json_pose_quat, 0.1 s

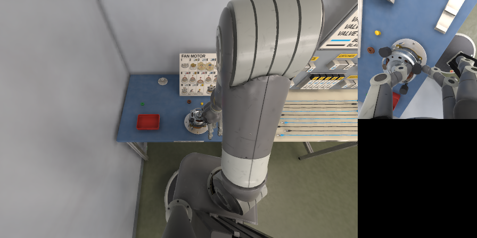R 414 86 136, 11 7 -99, -82 -56 -13, 24, tips 0 -26 176, 30 102 173, 0 22 177, -30 100 174. Base. Camera 3 171 873, 46 10 -88, 21 -98 0
{"arm": {"position": [0.414, 0.086, 0.136], "rotation": [0.059, -0.881, 0.467, -0.034], "gripper": 0.024, "thumb": [0.000, -0.026, 0.176], "index": [0.030, 0.102, 0.173], "middle": [0.000, 0.022, 0.177], "ring": [-0.030, 0.100, 0.174]}, "base": [0.000, 0.000, 0.000]}

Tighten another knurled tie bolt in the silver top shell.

{"arm": {"position": [0.415, 0.085, 0.136], "rotation": [0.068, -0.961, 0.269, -0.018], "gripper": 0.027, "index": [0.030, 0.101, 0.173], "middle": [0.000, 0.023, 0.177]}}
